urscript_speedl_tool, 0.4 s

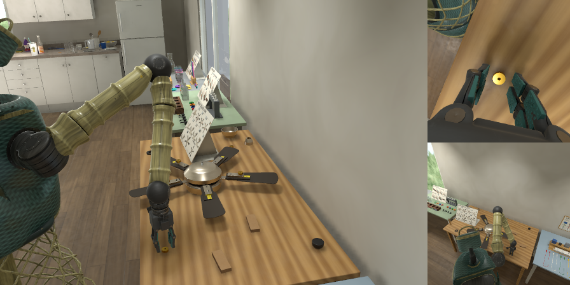R -231 907 1169, 0 100 1, 91 0 41, 46. Base. Camera 1708, -2 39 92, 100 4 0

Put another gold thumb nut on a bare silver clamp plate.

speedl(in_tool([-0.002, 0.001, 0.046, 0.01, 0.00, 0.00]), a=5)
rq_move(149)
set_base([0.000, 0.000, 0.000])
